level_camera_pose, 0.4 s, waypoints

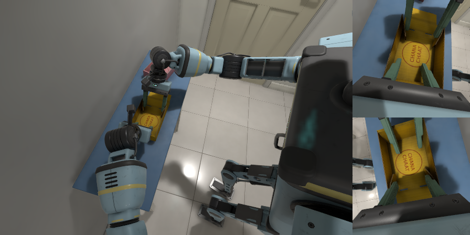R -56 604 423, -12 89 -43, -96 0 26, 71. L -94 618 326, 16 77 61, 96 0 -26, 52. Base. Camera 635, 6 85 52, 100 -7 0
R486651356488589457404500526071 L477655331516577561596500474052 B500500500

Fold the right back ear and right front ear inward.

R489651371494597476403500526071 L477659331517578561597500474052
